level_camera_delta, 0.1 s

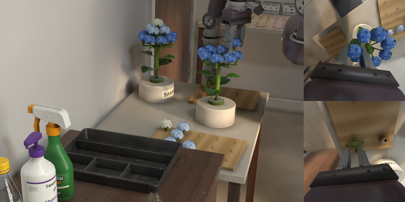R 249 640 1940, 1 100 0, -30 0 -95, 26. L 296 444 1673, 0 100 0, -83 0 -55, 39. Base. Camera 1446, 1 37 93, 100 -2 0

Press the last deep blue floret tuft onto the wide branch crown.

R500500500500500500500 L498510499497500504491 B500500500
